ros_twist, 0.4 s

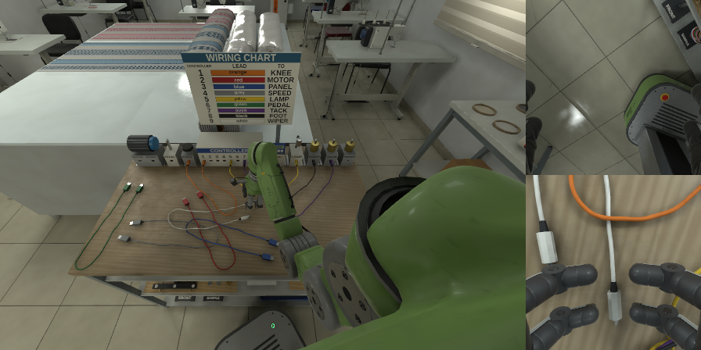R 512 -219 25, 6 19 -98, 96 -28 1, 23, tips 19 -19 131, 18 20 130, -18 20 131, -18 -20 131. L 299 499 26, 0 0 -100, 38 -93 0, 126, tips 18 74 147, 18 -74 147, -18 -74 147, -18 74 147. Base. Head -30 50. Camera 99 -38 715, 56 -32 -76, -50 -87 0

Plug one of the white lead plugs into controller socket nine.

right_twist: {linear: {x: -0.002, y: 0.000, z: 0.027}, angular: {x: -0.42, y: 0.13, z: 0.00}}
right_gripper: {position: 0.023}
right_thumb: {thumb_x: 0.000, thumb_y: 0.000, thumb_z: 0.000}
right_index: {index_x: 0.000, index_y: 0.000, index_z: 0.000}
right_middle: {middle_x: 0.000, middle_y: 0.000, middle_z: 0.000}
right_ring: {ring_x: 0.000, ring_y: 0.000, ring_z: 0.000}
left_twist: {linear: {x: 0.000, y: 0.001, z: -0.001}, angular: {x: 0.00, y: 0.00, z: 0.00}}
left_gripper: {position: 0.126}
left_thumb: {thumb_x: 0.000, thumb_y: 0.000, thumb_z: 0.000}
left_index: {index_x: 0.000, index_y: 0.000, index_z: 0.000}
left_middle: {middle_x: 0.000, middle_y: 0.000, middle_z: 0.000}
left_ring: {ring_x: 0.000, ring_y: 0.000, ring_z: 0.000}
cmd_vel: {linear: {x: 0.000, y: 0.000}, angular: {z: 0.000}}
head: {pan: 0.00, tilt: 0.00}
